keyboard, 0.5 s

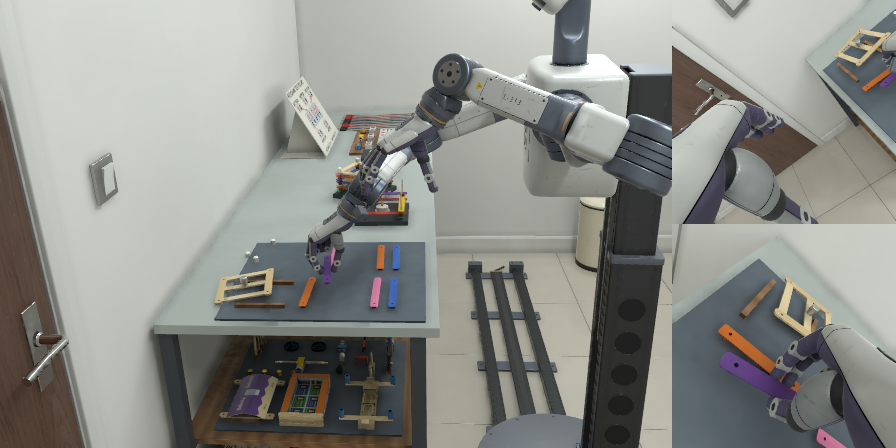R -60 691 1474, -1 100 1, -100 -1 3, 15, tips 15 32 125, 24 61 125, 6 62 125, -10 41 63, -22 39 57. L 95 394 1171, 0 100 0, 98 0 -20, 96, tips 15 12 123, 21 -106 124, 4 -106 125, -13 -107 122, -28 -104 102. Base. Camera 761, -2 37 93, 100 6 0

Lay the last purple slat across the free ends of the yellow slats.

R> d39 r24 w104 q21 x15
